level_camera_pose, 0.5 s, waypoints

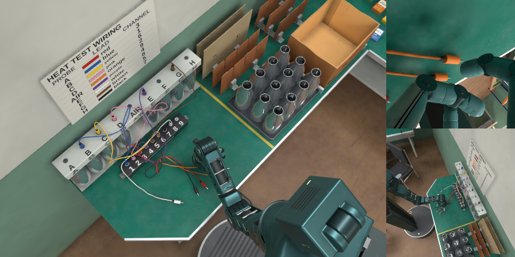R 120 1473 447, 54 84 -2, 84 -54 -4, 32, tips 0 30 107, 19 11 137, -19 11 137. Base. Camera 1505, 1 92 39, 100 -1 0
R530868362554584498584446496032t500500500i500500500m500500500 B500500500

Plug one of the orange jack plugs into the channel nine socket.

R531877362555584498584445497032
